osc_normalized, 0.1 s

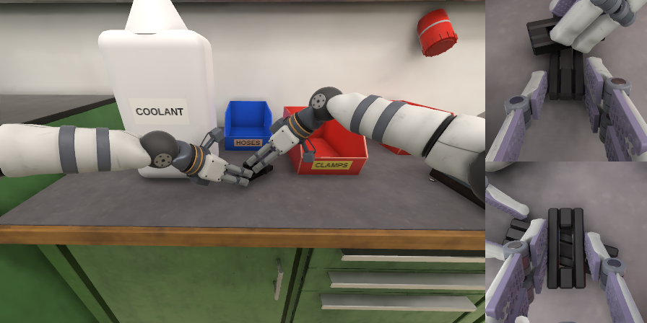R 634 -40 48, 33 55 -76, 85 -52 0, 35. L 591 17 29, 54 -61 -57, -74 -68 2, 36. Camera 161 1 304, 88 1 -48, 1 -100 0

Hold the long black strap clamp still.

[0.001, -0.001, -0.008, -0.001, 0.004, -0.005, 0.67, 0.000, 0.000, 0.000, 0.000, 0.000, 0.000, 0.54]
